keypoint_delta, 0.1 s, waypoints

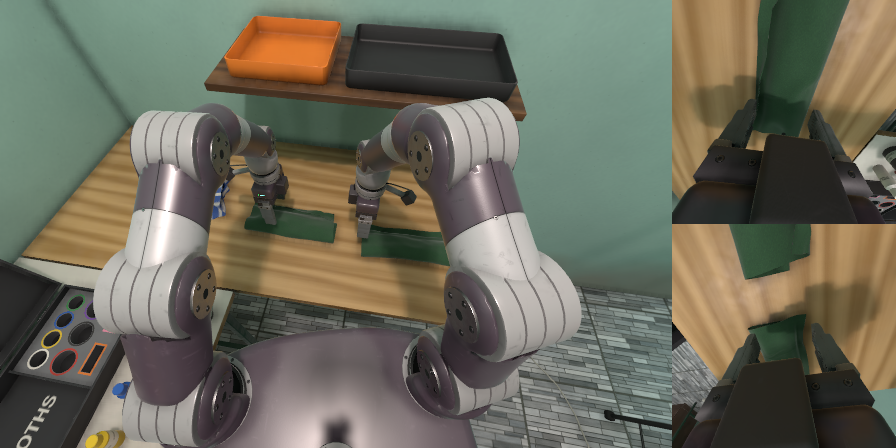R 75 625 431, -1 100 1, 16 -1 99, 76. L -165 636 479, 0 100 -1, -17 -1 -99, 76. Base. Head -6 56. Camera 1461, 0 83 56, 100 0 0

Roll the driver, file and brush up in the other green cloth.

R585504467499499486505499513 L521509488499499493501499507 B500500500 E505499
